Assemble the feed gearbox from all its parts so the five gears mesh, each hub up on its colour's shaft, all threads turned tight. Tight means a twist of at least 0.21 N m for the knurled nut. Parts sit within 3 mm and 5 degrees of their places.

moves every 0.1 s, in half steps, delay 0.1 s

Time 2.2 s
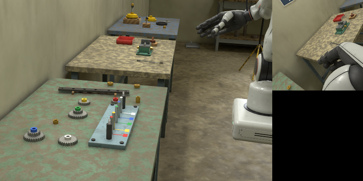C519 R591578729418550472474511596136t521485675i530648677m506649678r482650673l460647646e638507622

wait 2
Ri501500500m501500500r500485502l500497502
Ri503500500m502500500r501441491l502469509
Rm503500500r502416458l509424494
Ri503501500r503427424l511413455
Rr501465432l506443432
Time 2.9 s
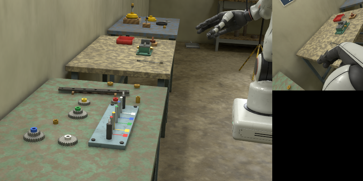C519 R591578729418550472474511596136t521485675i533648677m508649678r484575649l466591651e638507622

Rr501493463l502483450
Rl501500480
Ri500499500r501501498l501501493
R488508492502496496500t500506502i500494501m500494500l501501495
R470520482506488492500t500511502i500489501m500488500
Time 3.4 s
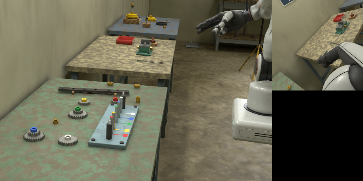C519 R591578729418550472474511596136t521484675i534645678m509649678r486557595l470554587e638507622

R444536467512478486500t500511501i500492499m500488500
R423550453516468480500t500511500i500496498m500488500
R411558445520462478500t500509499i500495498m500488500
R407562443524460478500t500511500i500490500m500488500
R403564439526460478500t500512500i500488500m500488500
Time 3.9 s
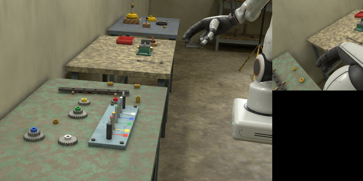C519 R573591717437567460449505586108t522502677i533632678m509630678r486557594l470555585e640507622

R405562439526460480500t500512500i500487500m500488500
R407560439526460482500t500511500i500488500m500488500
R407562439528458484500t500510500i500488500m500488500
R407562437530458486500t500510500i500488500m500488500
R407564435530458488500t500510500i500488500m500488500
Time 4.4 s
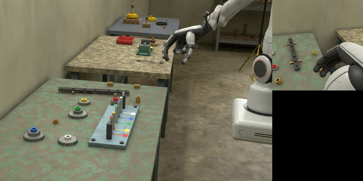C519 R549610701469586460419499559072t522519677i533612678m509611678r486557594l470555585e640506630

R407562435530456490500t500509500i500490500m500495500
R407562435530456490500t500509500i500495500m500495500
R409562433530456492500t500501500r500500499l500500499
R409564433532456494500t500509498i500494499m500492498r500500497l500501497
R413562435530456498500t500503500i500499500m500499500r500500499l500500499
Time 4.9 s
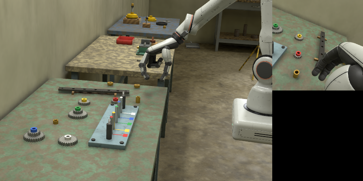C519 R525629684494597478402498519050t522529677i533601678m508601678r486557594l470555585e628508641

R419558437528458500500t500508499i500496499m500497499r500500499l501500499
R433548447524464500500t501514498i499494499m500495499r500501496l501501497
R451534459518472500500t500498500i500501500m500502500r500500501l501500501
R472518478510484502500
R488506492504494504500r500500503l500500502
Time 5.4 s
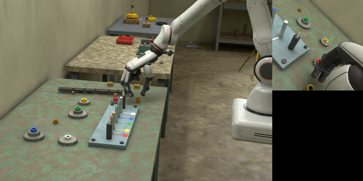C519 R508642671502600499401502485036t522539675i533596677m509597677r486557591l470556583e611512645

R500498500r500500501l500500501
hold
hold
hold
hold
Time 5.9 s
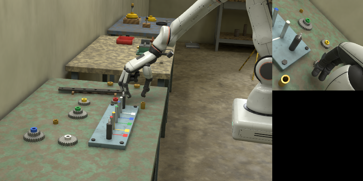C519 R507643671500600500401500484046t521533676i533599678m509600677r486557593l470556585e610513645

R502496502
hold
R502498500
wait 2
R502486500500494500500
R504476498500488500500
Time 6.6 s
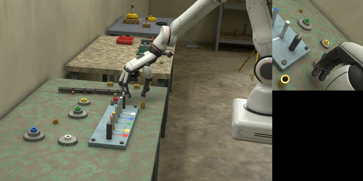C519 R507642671500600500401500483046t521533676i533599678m509600677r486557593l470556585e610513645

R506472494500478500500
R508476488500470500500
R508480484500466500500
R510486482500464500500
R510490482498464500500
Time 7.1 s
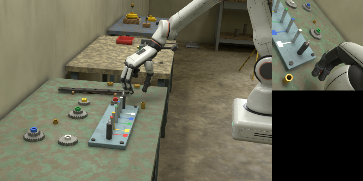C519 R509636668500600501409500459046t521533676i533599678m509600677r486557593l470556585e611512645

R510494482498466498500
R510496482498466498500
R510498480498464500500
R510500482500464500500
R512502482500464498500
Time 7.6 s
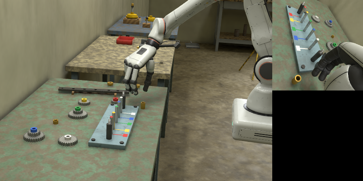C519 R511635663500600500428500431046t521533676i533599678m509600677r486557593l470556585e608514647

R510502482498464498500
R510504480498464500500
R510506480498466500500
R510506480500466498500
R510510482500464498500
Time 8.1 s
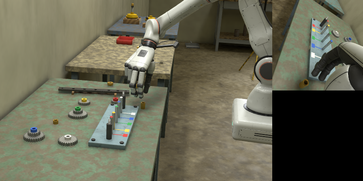C519 R514636658500600500455500411046t521533676i533599678m509600677r486557593l470556585e603517649

R510512482500464500500
R510516484500468500500
R510518484500470498500
R506518490498476498500
R504514496498482500500
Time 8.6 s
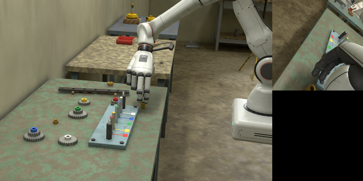C519 R516641654500600500484500401046t521533676i533599678m509600677r486557593l470556585e596520650

R504508498
hold
hold
hold
R500500502
R500506502
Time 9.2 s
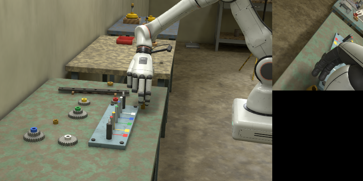C519 R516642654500600500490500401046t521533676i533599678m509600677r486557593l470556585e593522651

R502510502
R502508502502500500500
R502508504
R502510502
R502510502
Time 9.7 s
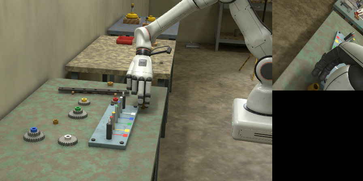C519 R516645654500600500490500401046t521533676i533599678m509600677r486557593l470556585e592523651

R502508502
R502498500m500500501
hold
hold
Rm500501501
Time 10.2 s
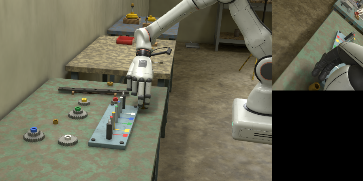C519 R516646654500600500490500401046t521532676i533599678m509600678r486557593l470556585e592523652

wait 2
R508500508t500501500i500499500m500498500
R512500514t500507501i500494501m500492500
R510498510t500511500i500490500m500487499
Rt500511500i500489500m500487499
Rt500511500i500487500m500487500
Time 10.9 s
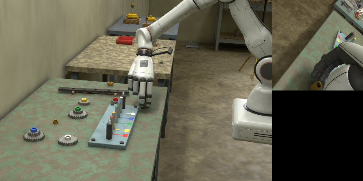C519 R518646656500600500490500401030t522540677i533592678m509590678r486557593l470556585e592523652

Rt500510500i500489500m500495500
Rt500509500i500495500m500495500
Rt500500499m500498499
Rt500503498i500499499m500495498r500500498l501500498
R502496500t500507497i499496499m500492497r500500496l501500496
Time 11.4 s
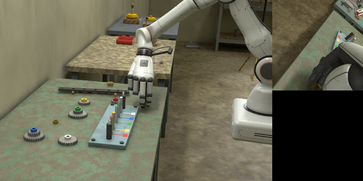C519 R518646656500600500490500401013t522548677i534582678m509583678r486557593l470556585e592523652

R500478498498504500500t500511497i499495498r500500496
R496456494498510500500t500511497i499496499m499492497r500500496l501501496
R484442484500520500500i500497499r500500496l501501496
R474436472500530500500m499491496r500501496
R469442464500534500500t498508498r500501496l500501497
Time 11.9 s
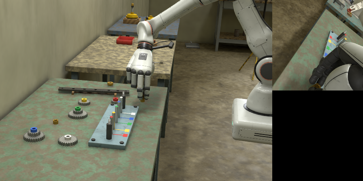C519 R515636654500600500479500402007t524550676i533576676m509583678r486557587l470557578e596520650

R467450460500536500500r500501496l500501497
R465458459500538500500
R465464461500536502500r499501496l500501497
R463468459498536502500
R463472457498536502500
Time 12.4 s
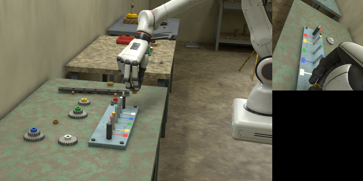C519 R505625643502600500447501415007t524550676i533575676m509582678r486558582l469558574e604515643

R461476455500536504500t497508497r500502498l500501499
R459478455500536504500
R459484455500534502500
R461492457500532502500
R470504466500526504500
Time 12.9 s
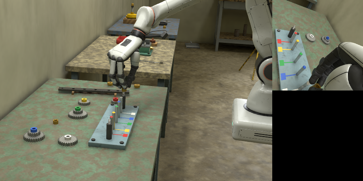C519 R493620632502600500422501437007t523550676i533575676m509582678r486560579l469559573e607513637

R482510480500518504500
R494508492
hold
Rt496506498i500501500r499501499
Rt496502499i500503501m500493497
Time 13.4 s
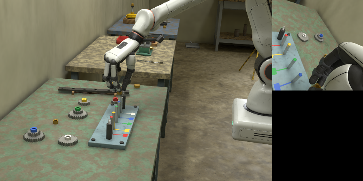C519 R489622628501600500416500446007t523550676i533575676m509582678r486560579l469559573e606513635

R502500500t497501500m500494498r500501501
R506502500r500500502l501499501
R510504498t498504499m500495498l501499502
R512504498t499506498m500496498
R512504498
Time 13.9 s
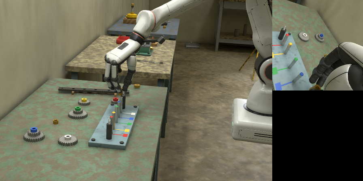C519 R490623627500600500416500446012t521547677i533578677m509581678r486560581l469559574e607513635

R512506500t499506499
R508506500t499506499m500495498l501500500
R504508500r500500499l500500499
R502510500m500494497
R502510500i500499500l500501499
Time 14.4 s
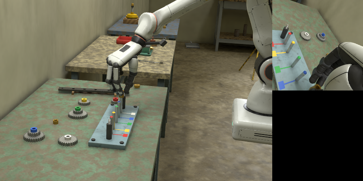C519 R492625627500600500416500446011t521548677i533578677m509582678r486560581l469558574e608512635

R502508502t500507498r500501499
R504510502502502500500l501501499
R504510502r500501499
R502510500500500500500
R502510500t499507498m499493497
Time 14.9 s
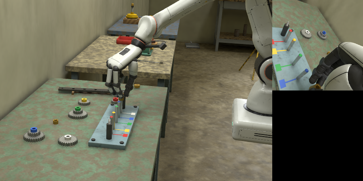C519 R492628627500600500415501447010t522548676i533577677m510582678r486561580l469560573e606513635

R502508502t499508498i500499499m499492497
R504508502
R502510502
R502510502
R502510502t499509497i500499500m499491496
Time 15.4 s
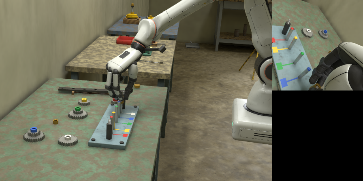C519 R492631627501600500415501447009t522549676i533576676m509582678r486561580l469560572e605514635

R502510502
R502510502t498509497
R502508500t497506498i500501500
R502508500t496502499i500503501m500493497
R502510502t497502500m500494498r499500500l500499501
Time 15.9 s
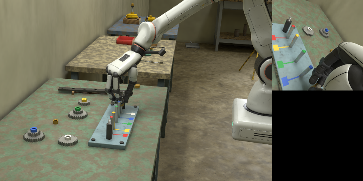C519 R492634627501600500415501447008t523549676i533576676m508582678r486561580l469560572e603514636

R504510502r500499501l501499501
R504510502t497504499
R502510502t498506498
R502510502t498507498i500499500m500493497r499501499
R502510502t498508498m500492497l500501499
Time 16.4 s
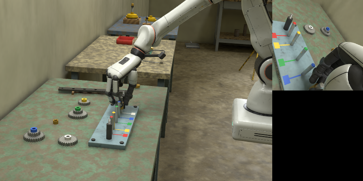C519 R492638627501600500415501447010t522549676i533578677m509582678r486560581l469559573e602515636

R504508502t498506498m500493497
R504508502t498503499i500501500m500494497
R502510502r500500501l501499501
R502510502t498504499
R502510502t498506498i500499500m499493497r501500500l501500500
